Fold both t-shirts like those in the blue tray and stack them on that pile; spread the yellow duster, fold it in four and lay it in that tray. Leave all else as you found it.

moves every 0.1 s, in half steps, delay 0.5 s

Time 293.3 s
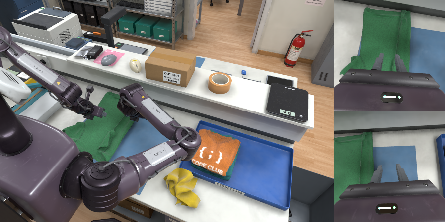C546 R467708444519582554594501466040e511656362 L414708448519583553594500466032e354592420

R499498498498500500500
R498498500
hold
hold
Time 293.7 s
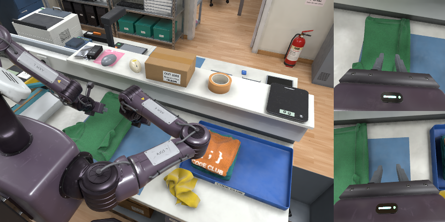C546 R470706432517586548594501465040e517645357 L415706455521579557594500466032e355590419

hold
R496500499
hold
R498498500
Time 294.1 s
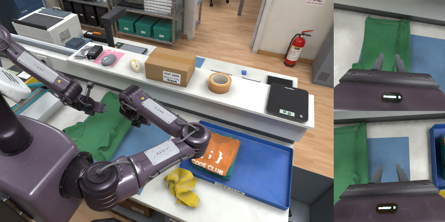C546 R470706432517586547594500465040e517644357 L415706455521579558594500466032e355590419

hold
hold
hold
B500506500
B500518500
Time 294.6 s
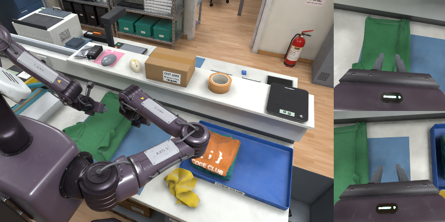C546 R470706432517586547594500465040e517644357 L415706455521579558594500466032e355590419

B500531500
B500541500
L487500503 B500550500
B500556500
B500557500
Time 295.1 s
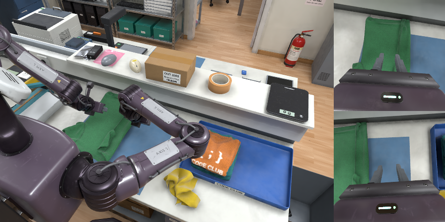C546 R470706432517586547594500465040e516644357 L414706455521579558594500466032e354590419

B500556500
B500553500
B500547500
B500538500
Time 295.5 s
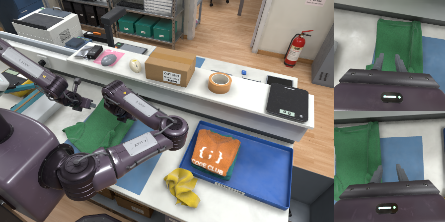C546 R453706439517586547594500465040e500644365 L398706462521579558594500466032e338590426

B500528500
B500515500
hold
hold
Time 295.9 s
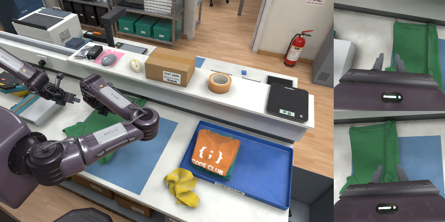C546 R430706449517586547594500465040e478644374 L375706472521579558594500466032e316590436

hold
hold
hold
hold
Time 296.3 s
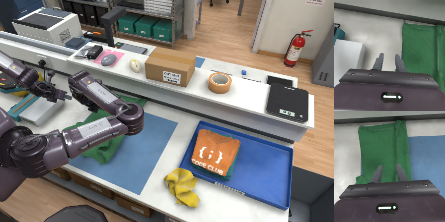C546 R418706455518586547594500465040e466644379 L363706477522579557594499466032e305590441

hold
hold
hold
L500498498498488491500
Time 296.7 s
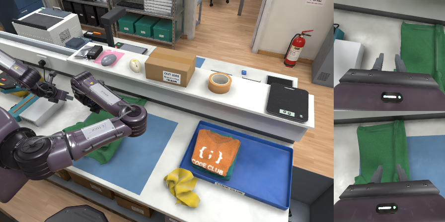C546 R420706454517586547594500465040e466644379 L365706477521579558594500466032e305590441

L500500500494476482500
L500502502489462472500e465540530
L501502504485450463500e441570547
L500502506483436454500e431594552
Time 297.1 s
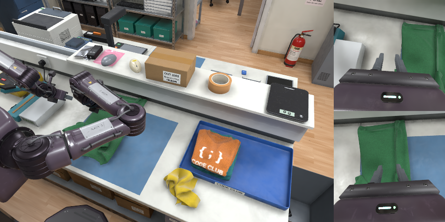C546 R419706454517586547594500465040e466644379 L364706477521579558594500466032e305590441

L500502506481426446500e446588540
L500504506480420443500
L505502505480420441500
L507502506480420441500
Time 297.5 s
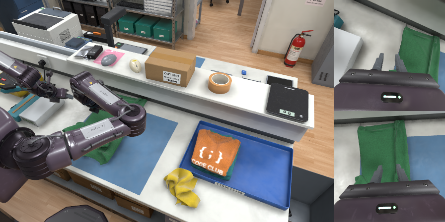C546 R419706454517586547594500465040e466644379 L365706477521579557598483488032e301594444

L505502505478420441500
L503502505478420441500
L502502507478420441500
L502502507480420443500
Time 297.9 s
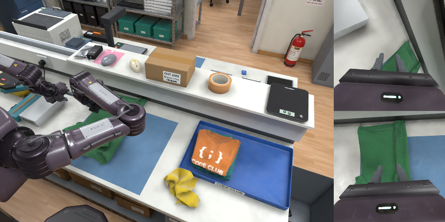C546 R419706454517586547594500465040e466644379 L365707479521579557574449544032e289610452

L503502505480420443500e497524505
L505502503478420441500
L505502505478420441500
L502502507480420441500
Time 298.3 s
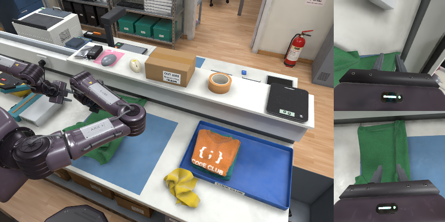C546 R419706454517586547594500465040e466644379 L366708481521579557507440580032e286617454

L502502507480420441500
L502502507478420441500e499522504
L505502505478420443500
L505502503478420443500e505516503
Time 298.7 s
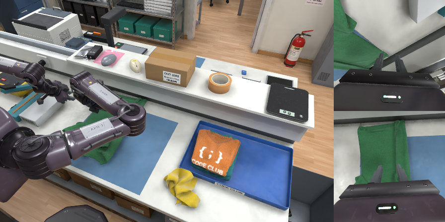C546 R419706454517586547594500465040e466644379 L367709483521579557437466570032e284623455

L505502505478420441500
L504502507480420441500
L502502507478418441500
L503502505478420443500e501524502
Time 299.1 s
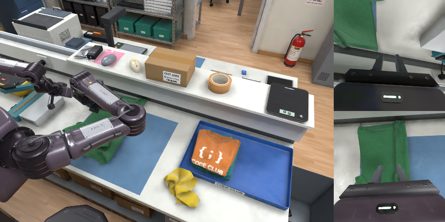C546 R419706454517586547594500465040e466644379 L368709485521579558403511521032e283630456

L503502505480420443500
L505500505480420441500
L503502505478420441500e499524498
L502502507478420443500
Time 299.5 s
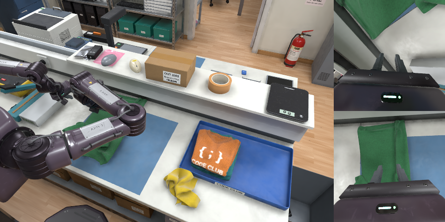C546 R419706454517586547594500465040e466644379 L369710486521579558418547467032e282634456

L502502507478420443500
L505502505478420441500
L503502505480422443500e500524498
L503502505482430450500
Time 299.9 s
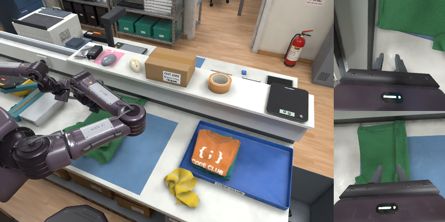C546 R419706454517586547594500465040e466644379 L370711488521579558488561421032e282640456

L503500503486442459500
L502500500490458468500
L502500500491470477500
L500500500495484488500
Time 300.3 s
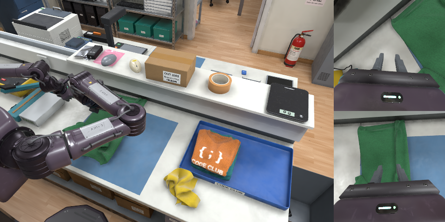C546 R419706454517586547594500465040e466644379 L370712490521579557552541425032e281646455

L500496498
hold
hold
hold
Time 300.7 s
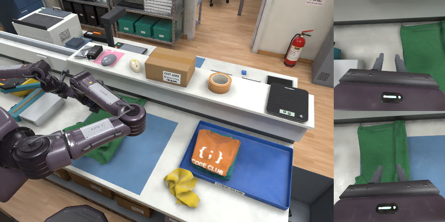C546 R419706454517586547594500465040e466644379 L371712491521579558589508456032e282650455

hold
L499498498
L497498497
hold
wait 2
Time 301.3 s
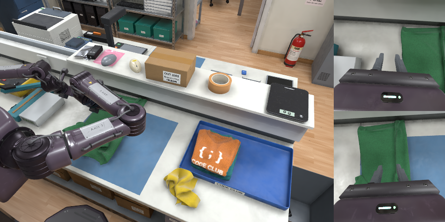C546 R419706454517586547594500465040e466644379 L371712491521579557591505460032e282651455

R482502489498498501500e498490508 L512506509503498497500
R464506480496496501500e489480520 L528512522505498495500
R450508477496494501500e485470527 L536518528505496495500
R443512473493492502500e479458532 L542522531508496494500
R437516471491492504500e472460538 L547524535508496492500
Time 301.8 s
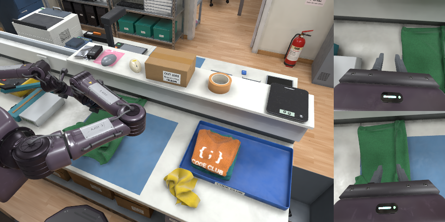C546 R419706454517586547594500465040e466644379 L371712491521579557591505459032e281651454

R433518472491492502500e462464542 L548522537508496492500
R432520476491490502500e458472543 L547524535508496494500
R435520481491490504500e464502536 L543526532505498495500
R438522490491490504500 L536522528505498495500
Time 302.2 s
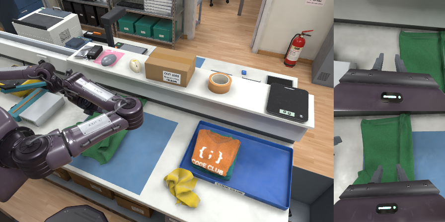C546 R413708451515588546595500468040e464640383 L376715496522577560592504462032e285652455

R441524497489492501500 L531520523
R439528503491492502500e451494537 L528520520
R438532507491490502500e450492535 L527520517e537502499
R440536507491490502500e450510533 L523520516e535500499
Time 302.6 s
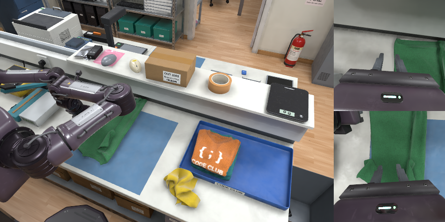C546 R396712445511591540597500475040e456632391 L387722505524572565594501465032e293655456

R441540505489492503500e451524531 L523518516
R445540504491492502500 L521516514
R451536506493492502500 L518516509
R460530504493494502500 L513512507
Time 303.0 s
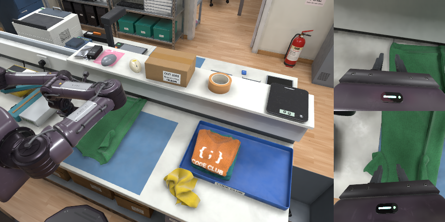C546 R383719446507594534598500482040e447634399 L394727511524571567594500466032e301658456

R470522503496496501500 L507508504
R484512500
R495502497 L500498498
hold
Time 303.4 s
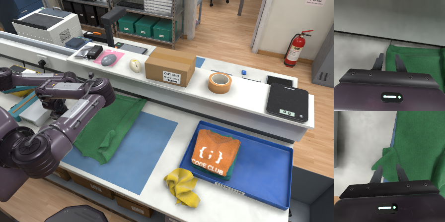C546 R371728447504596527599500488040e435637406 L399731515524570567594500466032e308658455

hold
L500498498
hold
hold
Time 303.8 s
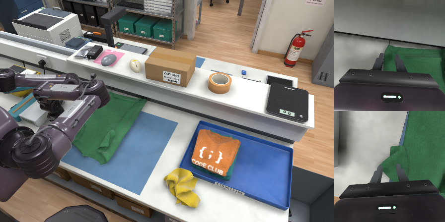C546 R365732448502597524600500491040e429641409 L401733516525570567594500465032e310659454

R502498499
hold
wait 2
R500506498 L500504498
R503514497 L502508499
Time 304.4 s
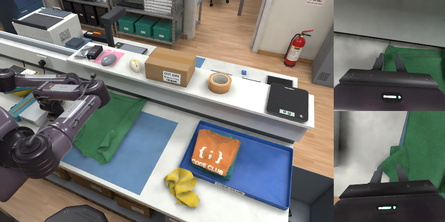C546 R365732448502597524600500491040e429641409 L401733516525570567594500466032e310659454

R503518497 L505512497
R504518499498500500500 L507514498
R503520497 L507516498
R503520497 L504514499
R503518497 L502512499498500500500
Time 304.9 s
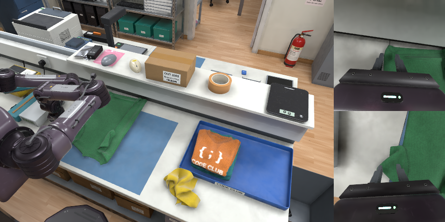C546 R365732448502597524600500491040e429641408 L401733516525570567594500466032e311659454

R502514499 L501510496
R500512498 L501506496
R499510498 L500506498
R499506496 L500504498
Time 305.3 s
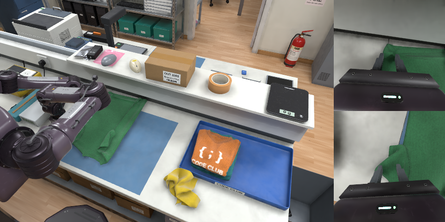C546 R366737448502597523600500491040e429644408 L402737516524570567594500465032e313661453

R501504496 L499502498
hold
L499502498
hold
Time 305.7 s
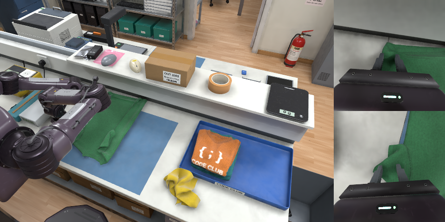C546 R367740449503597523600500491039e429646408 L402740516525571566594499466032e314662453

hold
R503504497500498500490 L501502496500500502493
R505504495500498500490 L503502495500500502490
R510504494500500498490e502492500 L505502495
R510504494e498494501 L505502495500500500490
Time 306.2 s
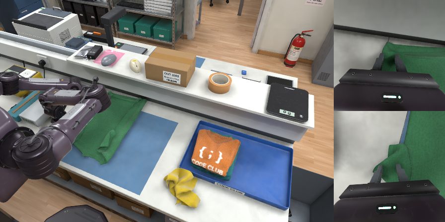C546 R366741448502597524600500491039e429646408 L402740517525571566594499465032e314662453

R510504494499500498490 L505502495
R510504494498500500490 L503502495500500500490
R510504494498500500490 L503502495500502500490
R509504496500500498490 L503502495500500502492
R509504496500500498490 L503502497
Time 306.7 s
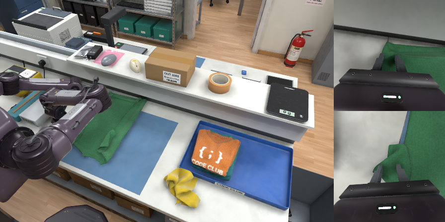C546 R367741448502597524600501491033e430646408 L403740516524571566594500466032e315662452

R510504494500500498492 L505502495500500500495
R510504494498500500494 L505502495
R509504496 L505502495
hold
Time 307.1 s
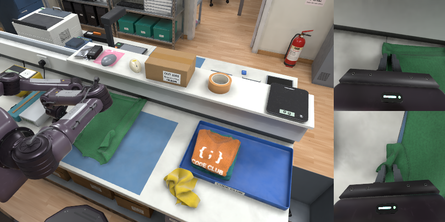C546 R368741448501597524600501491020e431645408 L404740516525570566594500465013e315663452

R507504496500500498500
R505504497
R505504497500500498490
hold
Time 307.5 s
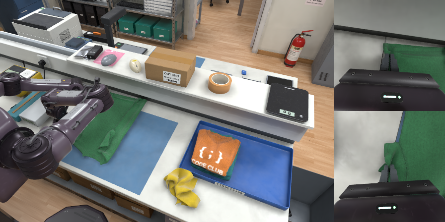C546 R369741447501597524600501491005e432645407 L405740516525570567594500465004e316663452

hold
hold
R505492497 L503496497
R507480496 L503488497
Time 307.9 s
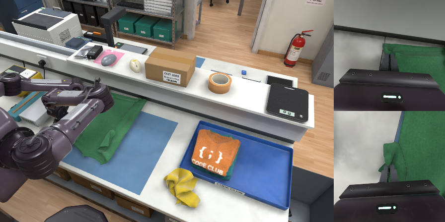C546 R370741447502597524600501491005e432645407 L405740515525570567594500465004e317663452

R510468494500500502500 L505478495500500502500
R512462493 L505472495e512486501
R515460491500500502500 L508472494501500502500
R517460492500500502500 L508474494
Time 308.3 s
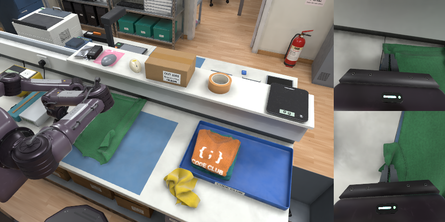C546 R370741447502597524600500491004e432645407 L405740515525570567594500465004e317663452

R521464491501500502500 L512476493
R525468490501500502500 L517478492
R533472486500500502500 L519480490501500502500
R537472483500500502500e537480476 L521482489
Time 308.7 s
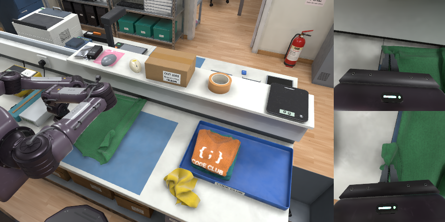C546 R372735446501597524600501491004e435642406 L406737515524571566594501465004e317661452

R539478483 L521486489501500502500
R540486481500500502500 L521490489
R542490482 L523492489501500502500
R544494482500500502500 L526494488
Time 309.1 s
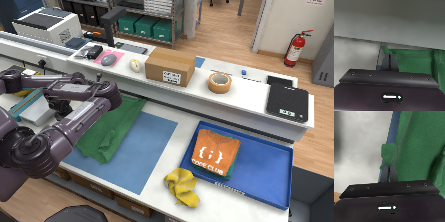C546 R377727445499597524600503491004e442638403 L410731514523571567594502465004e319660452

R544496482 L524496488e536496487
R542498482500500502500 L522498487
R540502481501502502500 L524498488501500502500
R540508481501502502500 L522504487
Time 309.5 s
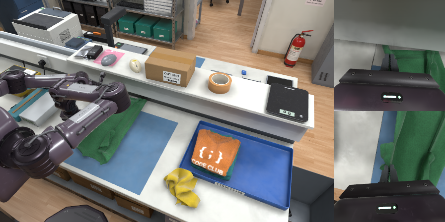C546 R386723441498597524600504491004e451635397 L415729512522571567594504465004e323659451

R539514483500500502500e528504464 L521508489
R535520484e525506465 L519510490e520506487
R530522489500500502500e520510470 L515510491501500502500e532504479
R521524491 L510512494e533502477
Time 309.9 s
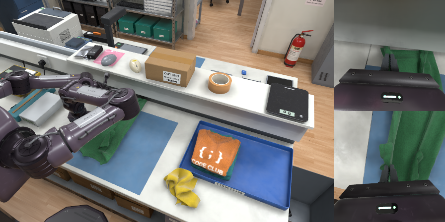C546 R395722438497597524599506491004e459634388 L420728510522571567594505465004e330659449

R517526492501500502500 L508514494
R515528491 L505518495
R512530493 L503518495501500502500
R510528494500500502500 L503514495
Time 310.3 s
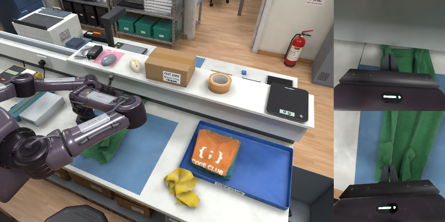C546 R404725435495597524599507491004e466636380 L425730508521571568593506465004e336660446

R507524496 L501512496
R503518497 L499510498
R501510496502500500500 L497506497
hold
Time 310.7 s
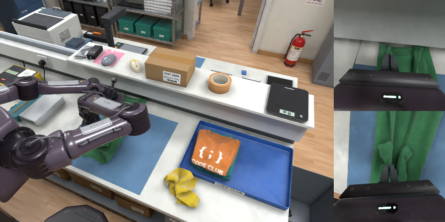C546 R409731433493597524599509491004e469638375 L428734507520571568593507465004e341661442

hold
hold
hold
hold
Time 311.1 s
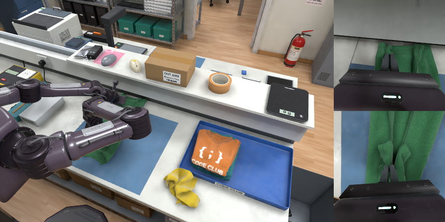C546 R411737432492597524599510491004e470641373 L429737507519570568593509465004e343663440

R496498501
R494498500 L494496499
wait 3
R498498500500500500514 L497498497500500500514
R498498500500500500503 L496498499500500500503
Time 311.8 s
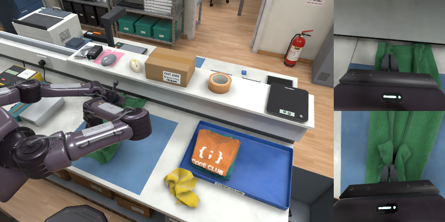C546 R411737432492596525599511491004e470642372 L429738507519570568593508465004e344663439

R498498500500500500506 L494498499500500500506
hold
hold
hold
hold
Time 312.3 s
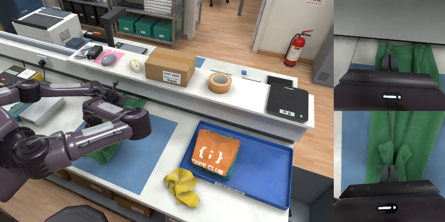C546 R410737432492596525599511491004e470642373 L429737507519570568593508465004e343663440

hold
hold
hold
hold
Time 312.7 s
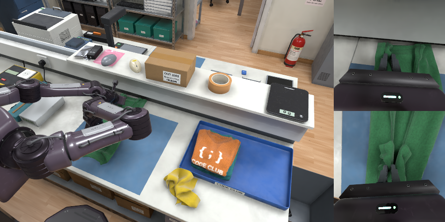C546 R410737432492596525599511491010e470642373 L429738507519570568593509465005e343663440

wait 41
R496498499500500500506 L497496497500500500507
hold
hold
hold
hold
hold
R498498500500500500506 L496496499500500500506
hold
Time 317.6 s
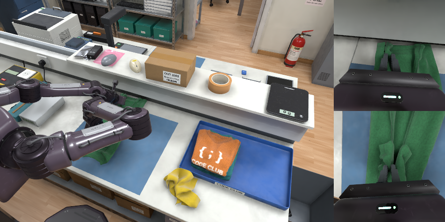C546 R410737432492596525599511491010e470642373 L429737507519571568593509465009e343663440

L497496497
hold
hold
hold
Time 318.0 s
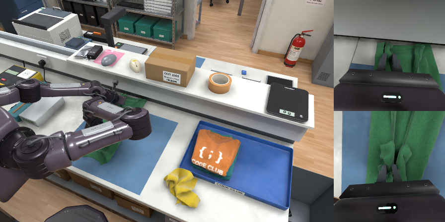C546 R410737432492596525599511491016e470642373 L429737507519571568593509465016e343663440

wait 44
R499498498500500498504 L496496499500500500504
R499496498
R496494499500500500505 L497494497500500500505
R498494500 L497492495
R500490498499500498506 L497488495500500498506
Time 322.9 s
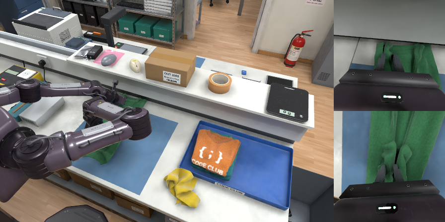C546 R410737432491596525599511491022e470642373 L429737507519571568593509465022e343662440

R500486498499500496500 L500484494
R499484498 L500480494499500498500
R500482498501500496500 L498480491
R501480496500500494503 L494480490499500498503
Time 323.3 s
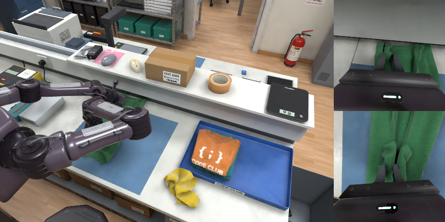C546 R410737432492597525599511491022e470642373 L429737507519571568593509465022e343662440

R501480496498498493500 L493478488
R501480494498494493500 L487476486499498498500
R502480492498492491500 L484476483
R504478491497490489504 L478474480497500497504e477492517
